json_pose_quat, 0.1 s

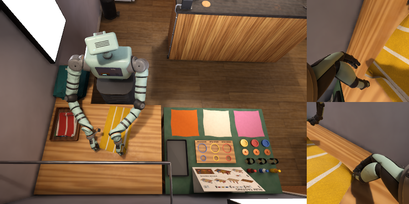R 602 -114 20, 24 37 -90, 97 -4 24, 0, tips 13 38 102, 16 46 105, 4 43 103. L 619 97 83, -3 34 -94, -99 12 8, 48, tips 13 -7 105, 18 -68 105, 3 -68 106. Base. Camera 758 288 1495, -37 4 -93, -1 100 4
{"right": {"position": [0.602, -0.114, 0.020], "rotation": [0.045, -0.686, -0.692, -0.220], "gripper": 0.000, "thumb": [0.013, 0.038, 0.102], "index": [0.016, 0.046, 0.105], "middle": [0.004, 0.043, 0.103]}, "left": {"position": [0.619, 0.097, 0.083], "rotation": [0.103, -0.647, 0.743, 0.140], "gripper": 0.048, "thumb": [0.013, -0.007, 0.105], "index": [0.018, -0.068, 0.105], "middle": [0.003, -0.068, 0.106]}, "base": [0.000, 0.000, 0.000]}

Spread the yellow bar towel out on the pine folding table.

{"right": {"thumb": [0.015, 0.050, 0.096], "index": [0.016, 0.035, 0.100], "middle": [0.004, 0.042, 0.102]}, "left": {"position": [0.649, 0.093, 0.075], "rotation": [0.113, -0.651, 0.742, 0.114], "gripper": 0.043, "thumb": [0.013, -0.011, 0.105], "index": [0.018, -0.066, 0.105], "middle": [0.003, -0.065, 0.106]}}
